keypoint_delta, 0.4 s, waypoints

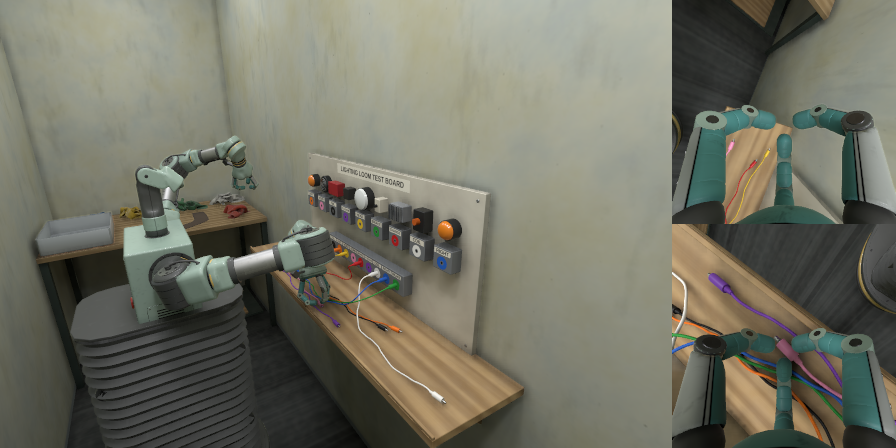R -73 628 1080, 23 89 -40, -45 46 77, 22, tips 0 -20 133, 17 8 133, -16 10 133. L -414 357 1670, 1 81 58, 1 -58 81, 22, tips 0 19 133, 16 -10 133, -17 -9 133. Base. Camera 640, -1 31 95, 100 4 0

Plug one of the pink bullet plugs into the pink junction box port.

R489516521516473474516489475t500500500i500501500m500500500 L500500500500503497500498504t500500500i500500500m500499500 B500500500
